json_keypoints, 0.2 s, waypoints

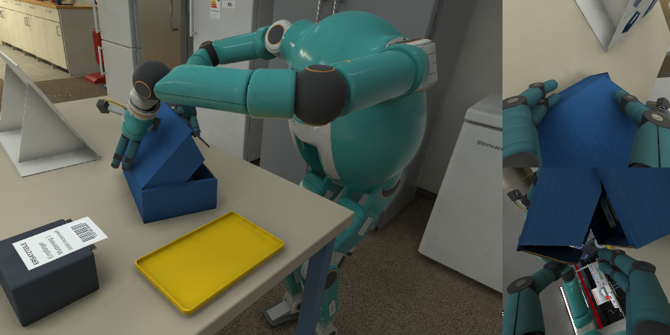R 461 -80 129, 32 94 -13, -39 1 -92, 44, tips 0 -35 144, 12 25 146, -12 26 147. L 616 -49 99, 12 -60 -79, -49 -73 47, 82, tips 0 51 146, 12 -50 146, -12 -47 147. Base. Camera 767 733 443, -48 -76 -45, -86 50 7
{"right": {"points": [422.9, -192.9, 144.0, 473.6, -80.5, 157.9, 448.6, -79.9, 99.4], "thumb": [0.0, -35.2, 144.0], "index": [11.5, 25.0, 146.2], "middle": [-11.5, 26.2, 146.7]}, "left": {"points": [601.2, 22.5, 194.6, 590.6, -86.2, 123.4, 640.9, -11.8, 75.3], "thumb": [0.0, 50.6, 145.7], "index": [11.5, -49.7, 146.5], "middle": [-11.5, -47.1, 146.9]}, "base": [0.0, 0.0, 0.000]}

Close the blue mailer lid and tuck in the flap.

{"right": {"points": [424.2, -193.1, 142.1, 474.8, -81.1, 144.8, 447.3, -80.3, 98.7], "thumb": [0.0, -26.2, 143.5], "index": [11.5, 21.1, 145.2], "middle": [-11.5, 21.2, 145.2]}, "left": {"points": [599.7, 20.4, 195.2, 588.2, -86.9, 122.8, 638.1, -13.9, 75.8], "thumb": [0.0, 51.3, 145.6], "index": [11.5, -50.5, 146.3], "middle": [-11.5, -43.1, 146.9]}, "base": [0.0, -0.2, 0.000]}
